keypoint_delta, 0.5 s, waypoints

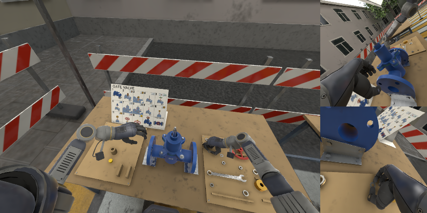R 317 764 359, -8 99 -9, -76 0 64, 6, tips 18 32 107, 18 60 108, 7 44 67, -10 40 60, -21 39 54. L -102 547 319, 43 89 15, -84 45 -30, 40, tips 15 -19 124, 21 -74 125, 4 -74 125, -12 -75 122, -28 -77 109. Base. Camera 1490, 0 70 71, 100 0 0

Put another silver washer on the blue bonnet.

R501468500496500503503500497t500501499i501497498m500501499r499501498l500501498 L500500500496502498503498501t500500499i500500500m500500500r500500500l500500500 B500500500
